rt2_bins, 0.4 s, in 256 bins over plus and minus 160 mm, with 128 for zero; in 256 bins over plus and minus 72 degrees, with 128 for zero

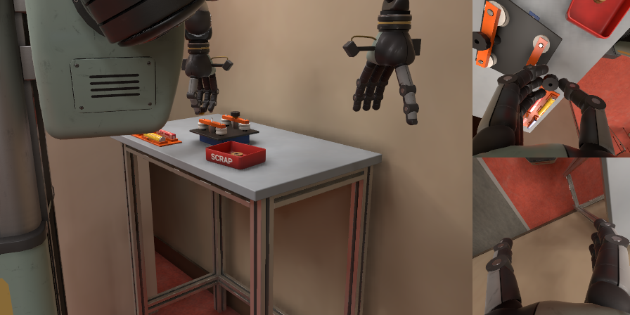R 563 61 183, 0 0 -100, 0 100 0, 126, tips 0 -75 145, 23 74 147, 0 74 147, -23 74 147. L 305 563 119, 1 -1 -100, -66 -76 0, 23, tips 0 20 145, 23 -13 146, 0 -21 147, -23 -15 146. Base. Camera 24 -720 353, 27 92 -28, 96 -29 -1

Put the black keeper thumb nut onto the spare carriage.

0 128 128 128 128 128 128 0 128 128 128 128 128 128 128 128 128 128 128 128 153 146 122 128 128 135 237 128 129 128 128 127 129 128 127 129 128 128 128 128 128 128
